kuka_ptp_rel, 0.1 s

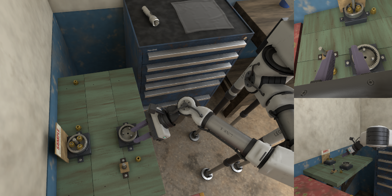R joints -81 102 97 140 142 60 -85, 723 83 142, 79 7 -61, 9 -100 0, 33. Torso joints 629. Camera 765 321 786, -15 -51 -85, -98 18 6

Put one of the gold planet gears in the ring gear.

PTP_REL {A1 -1.64, A2 -0.36, A3 0.70, A4 -0.05, A5 0.20, A6 -0.77, A7 0.73}
GRIP(29.3)
